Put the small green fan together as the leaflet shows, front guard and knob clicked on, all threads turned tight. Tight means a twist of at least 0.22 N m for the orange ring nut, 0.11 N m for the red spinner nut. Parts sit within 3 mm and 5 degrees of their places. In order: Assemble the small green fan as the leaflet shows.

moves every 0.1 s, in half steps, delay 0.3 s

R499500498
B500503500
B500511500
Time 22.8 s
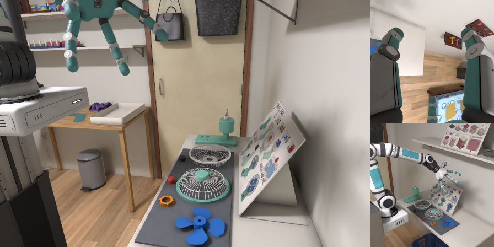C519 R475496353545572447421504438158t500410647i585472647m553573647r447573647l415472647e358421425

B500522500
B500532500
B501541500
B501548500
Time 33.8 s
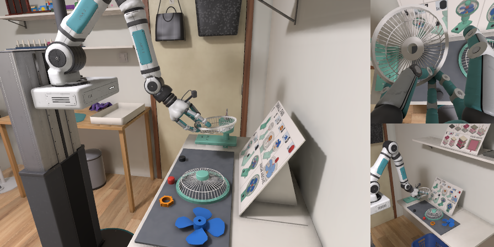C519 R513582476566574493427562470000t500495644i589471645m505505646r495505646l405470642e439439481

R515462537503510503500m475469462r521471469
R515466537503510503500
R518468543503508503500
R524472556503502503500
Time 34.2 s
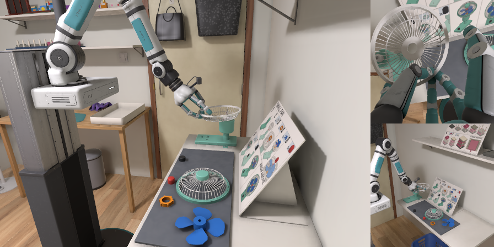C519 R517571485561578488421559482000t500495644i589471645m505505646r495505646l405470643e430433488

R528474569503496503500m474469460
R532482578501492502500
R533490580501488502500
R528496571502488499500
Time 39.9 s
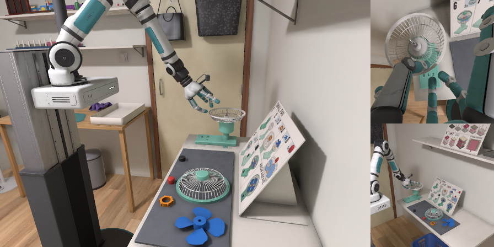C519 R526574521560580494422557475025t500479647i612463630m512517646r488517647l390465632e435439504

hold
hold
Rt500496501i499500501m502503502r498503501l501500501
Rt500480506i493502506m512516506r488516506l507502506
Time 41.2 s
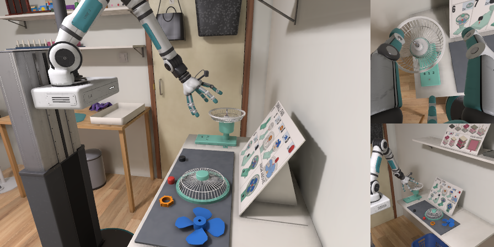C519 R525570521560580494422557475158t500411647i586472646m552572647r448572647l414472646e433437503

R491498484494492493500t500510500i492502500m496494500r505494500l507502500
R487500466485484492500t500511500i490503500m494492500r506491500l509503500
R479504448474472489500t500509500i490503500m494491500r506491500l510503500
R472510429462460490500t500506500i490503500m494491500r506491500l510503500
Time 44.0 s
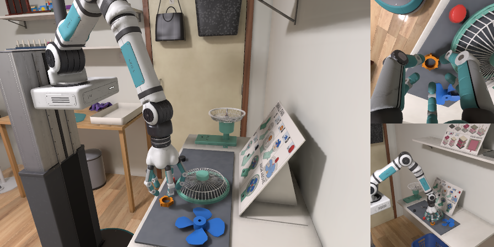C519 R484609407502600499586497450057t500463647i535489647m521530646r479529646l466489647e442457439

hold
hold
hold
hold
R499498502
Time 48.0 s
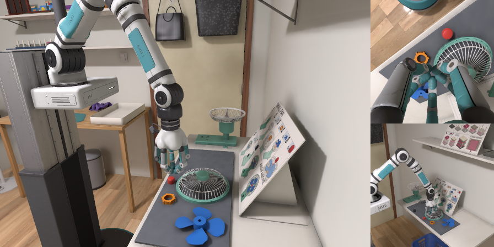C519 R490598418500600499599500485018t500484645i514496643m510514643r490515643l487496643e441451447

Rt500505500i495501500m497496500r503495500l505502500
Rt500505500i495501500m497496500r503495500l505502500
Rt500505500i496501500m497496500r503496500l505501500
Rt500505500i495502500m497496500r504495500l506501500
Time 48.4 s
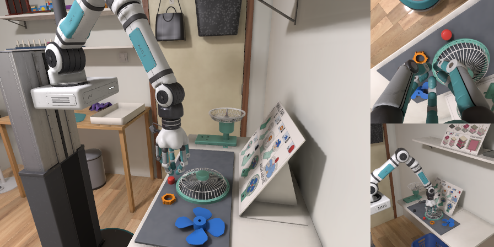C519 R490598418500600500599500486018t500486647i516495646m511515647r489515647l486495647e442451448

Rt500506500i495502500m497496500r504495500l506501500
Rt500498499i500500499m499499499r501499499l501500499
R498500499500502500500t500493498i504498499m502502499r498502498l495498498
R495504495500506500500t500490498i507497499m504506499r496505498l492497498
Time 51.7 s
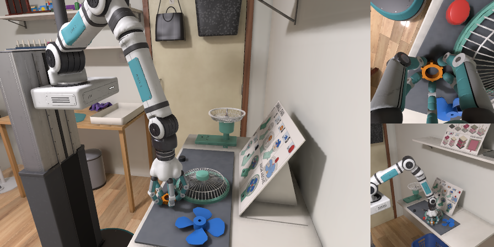C519 R485619409500600500581500441046t500470646i529491647m519525647r482525647l471491647e447466437

Rt500510495i486504493m490486493r509487493l515506493
Rt500513494i482506491m488483491r512484491l519507491
Rt500512495m488485492l517507492
Rr512484491l513508494
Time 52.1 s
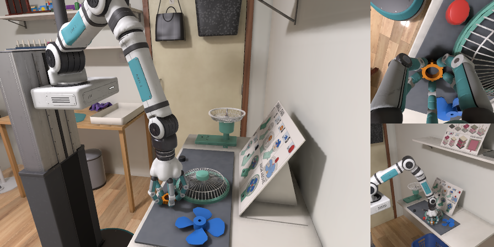C519 R485619409500600500581500441043t500472646i527491646m518525646r483524647l472490646e447466437

Ri484503492m488491494r512484491l512509494
Rm488492494
R498490501
R498480501
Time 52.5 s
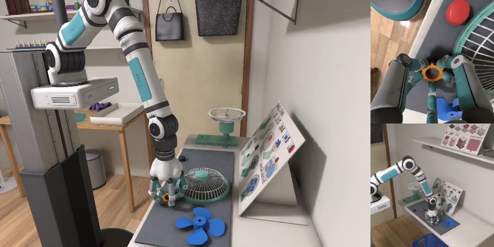C519 R485619409500600500581500441039t500474645i525493645m518519645r482524646l476490645e447466437

R496466501i484502493m487492494l512510494
R499454502500498500500
R505442511500490500500
R511436524500478500500
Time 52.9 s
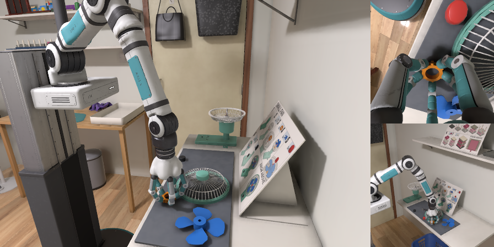C519 R486617409500600500581500441039t500475645i525493645m518520645r482524647l476490645e446465437

R522436544500460500500i484501493m486493494l512511493
R532442562500444500500
R544448583501424502500
R552454598501408502500
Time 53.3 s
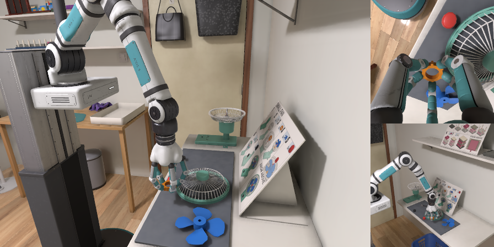C519 R487606411500600500585500448039t500475645i524493645m517520645r482525647l476490646e443456442

R557458607500402500500t500509496i484500493m485493494r514483490l512511493
R558460611500398500500
R558460611500398500500
R559460608502398499500
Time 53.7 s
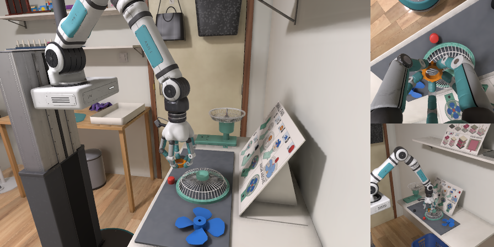C519 R496594429499600500600501501039t500475645i524493645m517520645r482525647l476491646e443449455

R559460608502398499500
R559460608502400499500i485499493m484493493l512512492
R559460608502400499500
R559460608502402499500
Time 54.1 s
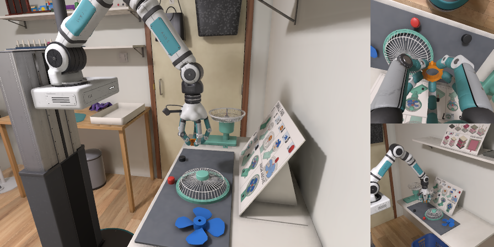C519 R510586453500600499570501571039t500475645i524493645m517520646r482525647l476491646e445446469

R557460609502402499500
R557462607502404499500
R556468603502406499500t500508496i485499494m483494493r514482489l511513493
R555476601502406499500
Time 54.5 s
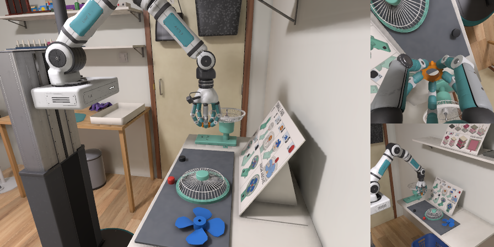C519 R523577478500600499502501600039t500475645i524493645m517520646r482525647l476491645e447446481

R555482599502408499500
R552488596501410498500
R547496589501416498500
R542504577500426500500
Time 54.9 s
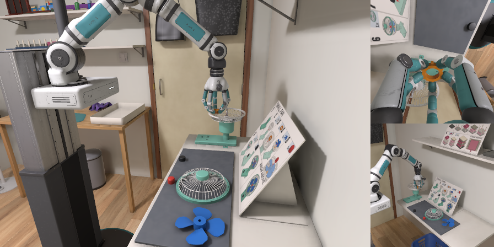C519 R536571501500600500434500576039t500475645i524493645m517521646r482525647l476491645e452452491

R534516561500440500500
R523526545501456498500
R513534525501472498500
R503538512502486499500t500507497i486498494l511514493
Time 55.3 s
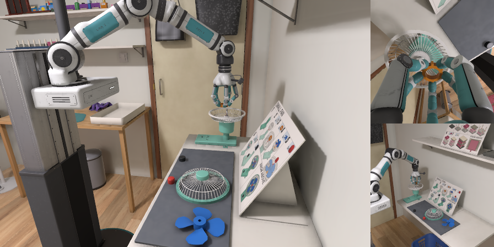C519 R548570521499600500402499522039t500475645i524493645m517521646r482525647l476491645e458463500

R501538502
R498532499
R498520499
R498512499
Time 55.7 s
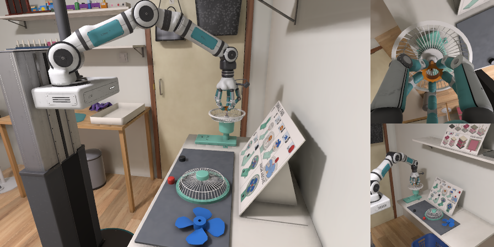C519 R551578529499600500400499498039t500475645i524493645m517521646r482525647l476491645e462472504

hold
hold
Rr515481488
hold
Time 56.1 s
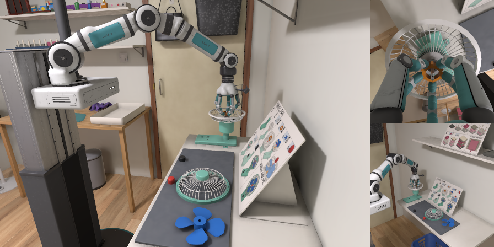C519 R552583529500600500400500498039t500475645i524493645m517521646r482525647l475492645e463475504

hold
hold
R497498497
R496496495
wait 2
R496498499
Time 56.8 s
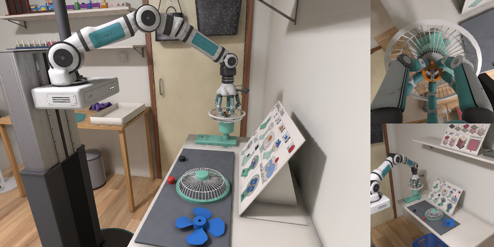C519 R552583529500600500400500498039t500475645i524493645m517520646r482525647l475492645e463475504

hold
R498500499
R498504499
R497508497
R497508497
R498508499
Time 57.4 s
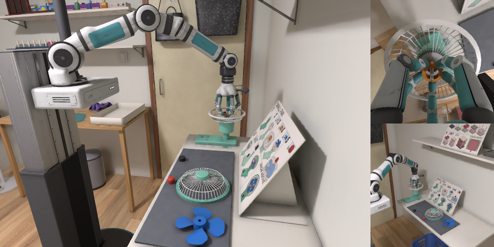C519 R551583528500600500400500498039t500475645i524493645m517520646r482525647l475492645e463475504

R498508499
R498508499
R495510497
R495508497
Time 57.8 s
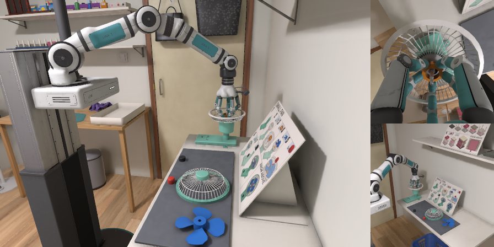C519 R552586528500600500400500498039t500475645i524493645m517520646r482525647l475492645e464476504

R493508498
R498498499
R496496499r514480488
hold
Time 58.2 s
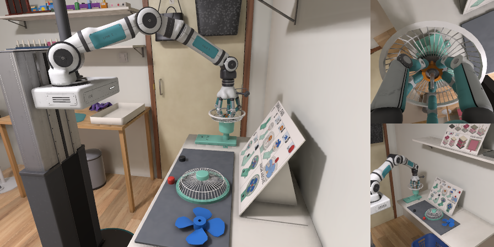C519 R552587528500600500400500498039t500475645i524493645m517520645r482525646l475491645e464477504

hold
hold
hold
R493498498499542498500
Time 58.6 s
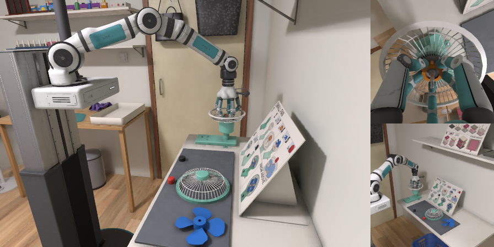C519 R552587528500600500400500498039t500475645i524493645m517520645r482525646l475491645e464477504

R493498498499586498500t500511495i482500491m480491490r517475483l517516489
R493498498500600500500t500512495
R493498498500602500500i482501491r517476484
R493498496500604500500
R493498496500604500500
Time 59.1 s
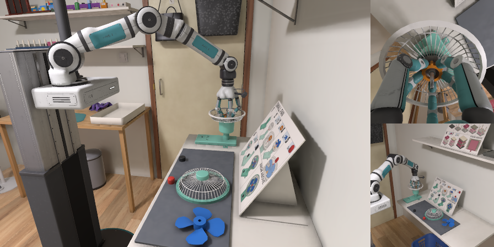C519 R552587528500600500404500529039t500474645i524492645m517520645r482525646l475491646e464476504

R493498496500604500500
R491498498501604502500m479492490
R491498498501602502500
R491498498500602500500
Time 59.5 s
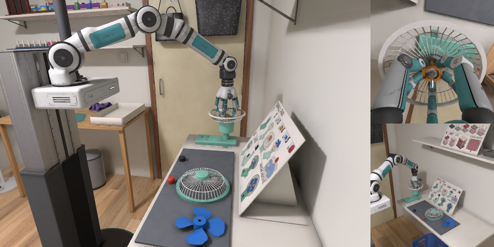C519 R552587528501600500451500587038t500475646i523492645m517520645r482525646l475491646e464476504

R491498498500604500500
R491498498501604502500
R493498498501604502500i484499493l517516489
R493498498501604502500
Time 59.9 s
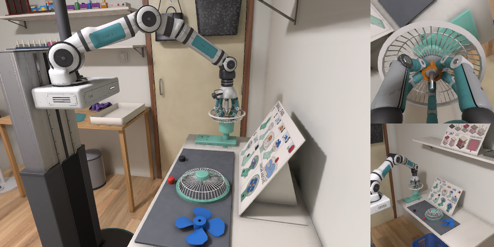C519 R551587528501600500526500597039t500475646i523493645m516520645r481525646l475491646e463475504

R493498498501602502500
R493498498501602502500
R494498500500604500500
R494498500500604500500
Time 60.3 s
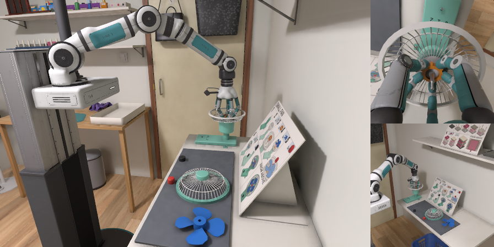C519 R551587528501600500587500550039t500476645i523493645m516521645r482526646l475493646e463476505

R493498498501604502500
R493498498501604502500i484500492r517473483l517514489
R493498498500602500500
R493498498502602499500
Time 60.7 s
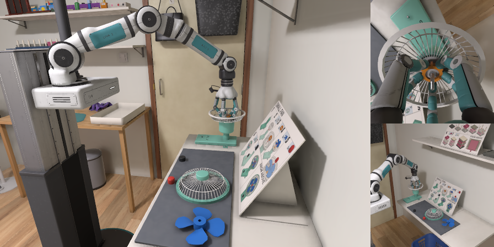C519 R551587529501600499597499475039t500476645i523493645m516521645r482526646l475493646e463476505

R493498498502604499500
R493498498501604502500
R493498498501604502500
R493498498500604500500
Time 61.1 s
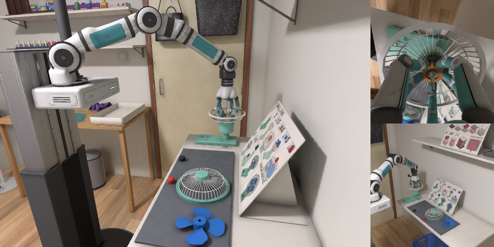C519 R552587529500600500552500415039t500476645i523493645m517521645r482526646l475493645e464476505

R493498498500604500500
R493498498502604499500t500506497i491500496m488494495r509485492l510507495
R493498496502602499500t500501500i499500500m499499500r501499500l501501500
R493498498501592502500t500500499i500500499m500501500r500501500l499501500
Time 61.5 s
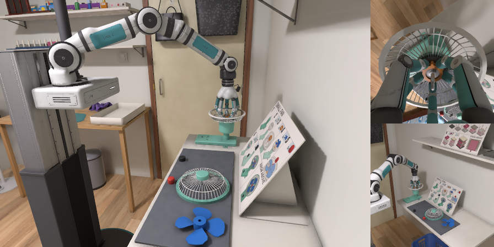C519 R552587529500600500477500403039t500476645i524493646m517521645r482526646l476493645e464477505

R495498497501556502500t500500499i500500499l499501500
Rt500500499i500500499m498502499r499501500l499501499
R493498498m499503500r499501500l498501500
R493498498500488500500t500497500i503499500m500506500r497504500l495500500
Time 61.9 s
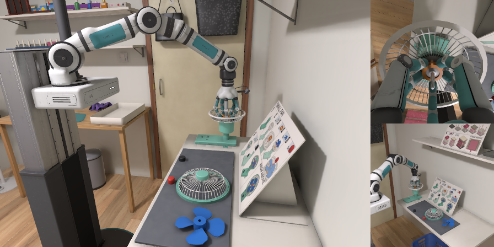C519 R552587529500600500418500443042t500474646i526492646m520520646r483527646l475491646e464477505

R493496498500450500500t500491500i509497500m502511501r495505500l490499500
R493496498500416500500t500489500i510497500m502511501r496504500l489499500
R496496499500402500500i507497501m502506501r498501501l493499501
R498496499500398500500t500497501i502499501m500501501l498499501
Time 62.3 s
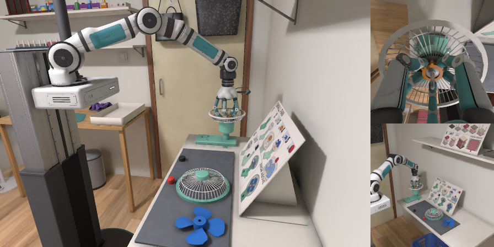C519 R552587529500600500415500447045t500472646i527492646m520522645r481528646l473490646e464477505

R497498497500398500500t500501501m500498500r501498500l501500501
R497498497502398499500l502500500
R497496497502398499500
R498496499500398500500
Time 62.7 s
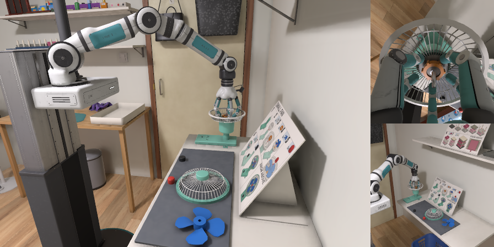C519 R551587529500600500469500405061t500462646i536488646m522531647r478532647l463489646e464477505

R498498499500398500500
R498498499500398500500
R497498497500398500500
R498498499500398500500
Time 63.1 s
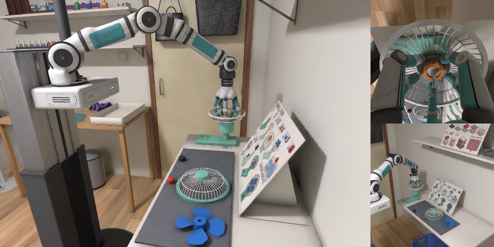C519 R551587528500600500545500410058t500463647i535489647m522530646r479530647l465489647e464476505

R498498499500400500500
R498496499500400500500
R498496499500398500500
R498498499500398500500
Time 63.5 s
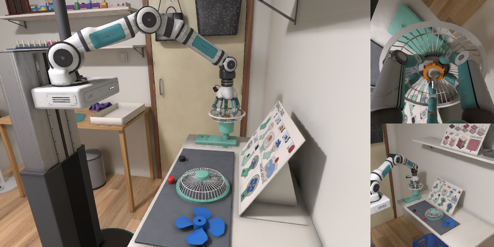C519 R551587528500600500595500468058t500463647i535489647m522530646r479530647l465489647e464476505

R497498497500398500500
R497498497500398500500
R498496499500398500500
R498496499500398500500
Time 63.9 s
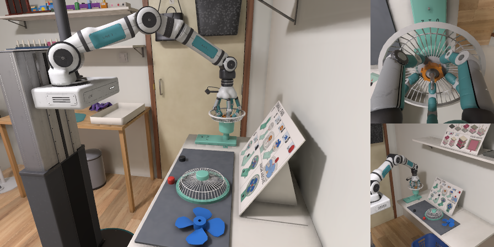C519 R551587529500600500590500543058t500463647i535489647m522530646r479530647l465489647e464476505

R498498499500398500500
R497498497500400500500
R498498499500400500500
R498496499500398500500
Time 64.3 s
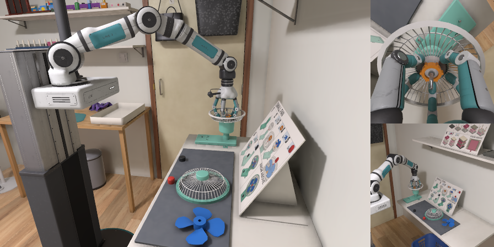C519 R551587528500600500534500594058t500463647i535489647m522530646r479530647l465489647e464476505

R496498499500398500500
R497498497502398499500
R498498499502398499500t500501500
R498498499500398500500t500504500i496501500m498498500r502497500l504501500
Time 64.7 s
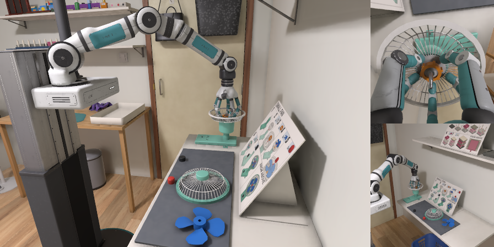C519 R551587528500600500459500591058t500463647i535489647m522530646r479530647l465489647e464476505

R496498499500398500500t500505500i495501500m497497500r503496500l505501500
R497498497500414500500t500505500i495502500m497497500r503496500
R497498497499454498500t500501500i495502500m497496500r503496500l505501500
Ri495502500m497496500r503496500l505502500
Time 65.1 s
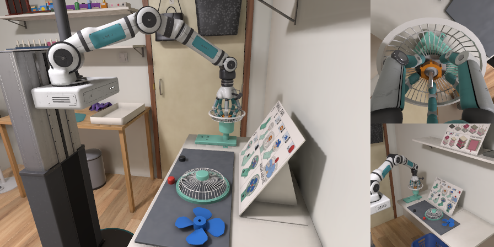C519 R551587528500600500407500536056t500465647i535489647m522529646r479530647l466489646e464477505

Ri495502500m497496500r503496500
Ri499500499m497496500r503496500l505502500
Rm497496500r503496500l501500500
Ri500499499m497496500r503496500
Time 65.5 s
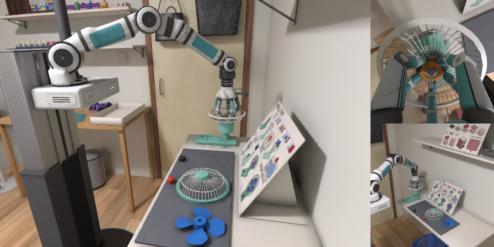C519 R551587528500600500400500497048t500466647i529491647m518525646r482525647l471490647e464476505

R498498499500516500500m497496500r503495500
R498498499500556500500t500502499m500499500r500499499l502500499
R498498499502588499500t500508497i491503497m495494496r505492496l510503496
R498498499502600499500t500515494i483506492m489487491r510485490l519505491
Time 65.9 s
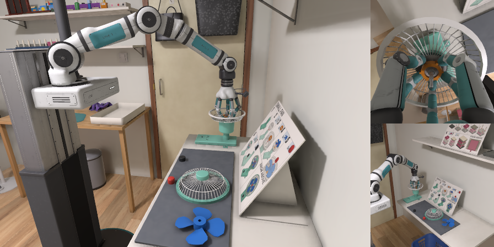C519 R551587528500600500400500498041t500466647i530491647m515521647r485521647l473491647e464476505

R497498497500602500500t500520491i477507488m485481486r514479486l525507486
R497496497500602500500i480505490l524506487
R496496495500602500500i481504491m486483488
R496496495500602500500i482504491
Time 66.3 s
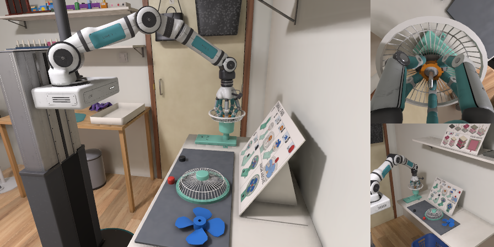C519 R551588529500600500415500552038t500467647i526492645m514519646r487520646l474492646e464476505

R495496495500602500500i482503491
R494496493501602502500
R494496493501602502500
R492496494500602500500
